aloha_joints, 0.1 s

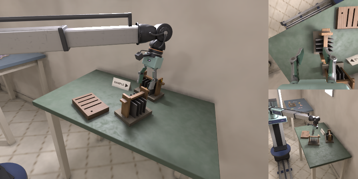R joints -36 96 245 245 -8 -108 146, 795 500 1065, -9 -23 -97, -93 37 0, 60. Torso joints 688. Base. Camera 969 -71 1370, -32 81 -50, 90 42 9
[-0.625, 1.684, 0.245, 0.245, -0.142, -1.889, 2.547, 0.63, 0.688, 0.000, 0.000, 0.000]

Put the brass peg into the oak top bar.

[-0.615, 1.689, 0.243, 0.243, -0.148, -1.894, 2.534, 0.63, 0.688, 0.000, 0.000, 0.000]
